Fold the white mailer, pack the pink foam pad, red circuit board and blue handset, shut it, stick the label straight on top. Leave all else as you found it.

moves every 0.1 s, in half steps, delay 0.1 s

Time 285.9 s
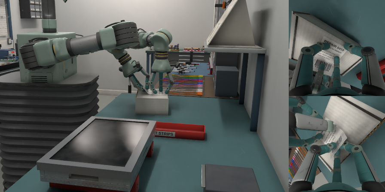C514 R502575598557582496418557501001t500491646i508505645m495504646e483510534 L521576594501600500585499447042t500529646i526486646m476485646e492521658

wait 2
Li500500501
Lt500501501
R500496500 Lm497500501
Li500500502m497500502
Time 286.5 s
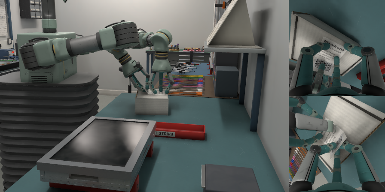C514 R503575598557582496418557501001t500491646i508505645m495504646e483510534 L521576594501600500585499447042t500529646i526485646m475485646e492521658

hold
L498520501
Lt500501501
Lm496500502
hold
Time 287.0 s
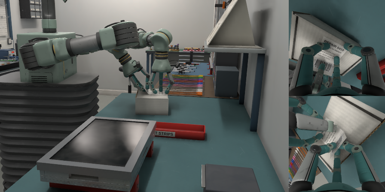C514 R503575598557582496418557501001t500491646i508505645m495504646e483510534 L521576594501600500585499447042t500529647i525485647m475485646e492521658

hold
hold
Lt500502501i500499502
Lm495500502
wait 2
Rt500501499i498499499m502498498 Li501499501
Rt500501500i499500500m501500500
